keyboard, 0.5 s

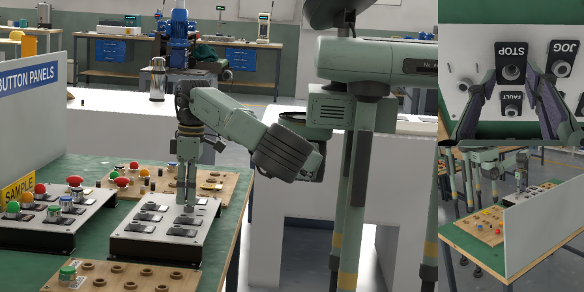R -50 453 1589, 0 100 1, -12 1 -99, 43. Base. Camera 532, 1 20 98, 100 -6 0

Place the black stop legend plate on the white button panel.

> f5 s2 x9
